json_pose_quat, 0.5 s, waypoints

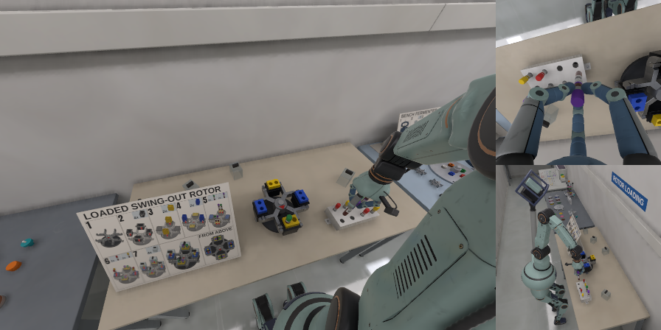R 238 -252 171, 1 -1 -100, 68 73 0, 11, tips 0 -14 146, 11 7 146, -11 6 146. Base. Camera 51 189 683, 66 -19 -73, -27 -96 0
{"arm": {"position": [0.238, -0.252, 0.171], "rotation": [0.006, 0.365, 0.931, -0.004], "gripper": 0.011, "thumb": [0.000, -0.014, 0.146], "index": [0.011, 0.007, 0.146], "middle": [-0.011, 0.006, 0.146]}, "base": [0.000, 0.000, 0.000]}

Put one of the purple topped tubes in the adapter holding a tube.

{"arm": {"position": [0.255, -0.106, 0.217], "rotation": [0.004, 0.101, 0.995, 0.000], "gripper": 0.000, "thumb": [0.000, -0.007, 0.144], "index": [0.003, 0.002, 0.142], "middle": [-0.002, 0.002, 0.142]}}
